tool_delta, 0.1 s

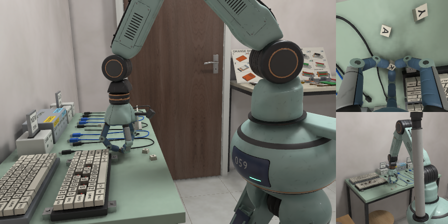R -146 312 806, -1 100 -1, -49 -1 -87, 16, tips 0 -16 132, 14 8 133, -15 8 132. Base. Camera 1173, -1 23 97, 100 2 0

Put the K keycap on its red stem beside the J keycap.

R504523475500500488485t500500500i496498498m503499499
